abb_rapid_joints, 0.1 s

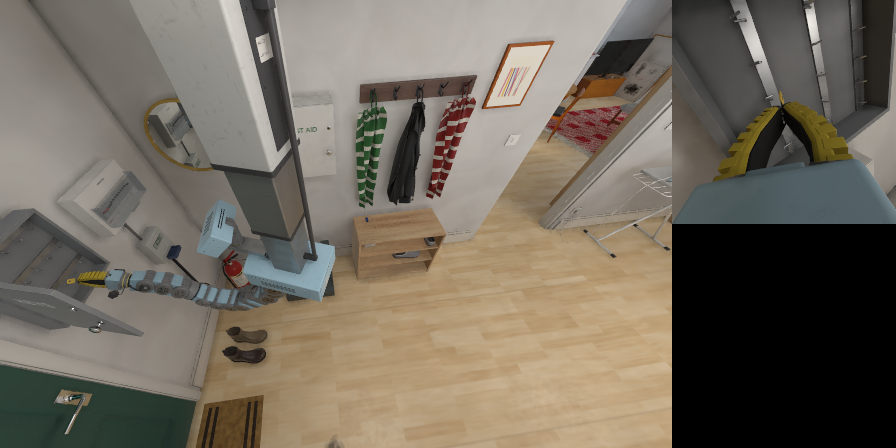R joints -18 18 3 22 -153 9 -105, 852 262 1332, 77 42 49, -43 -23 87, 0. Torso joints 154. Base. Camera -317 414 2142, 21 -64 -74, -96 -27 -4
MoveAbsJ [-17.5,18.3,2.7,22.4,-152.7,8.9,-104.5], vmax, fine, tool0;
g_MoveTo 0.0;
Set_torso [153.5];
Set_base [0.0,0.0,0.0];

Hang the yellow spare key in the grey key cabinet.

MoveAbsJ [-18.1,18.4,3.0,21.9,-151.5,8.4,-105.7], vmax, fine, tool0;
Set_base [-0.2,-0.1,0.0];
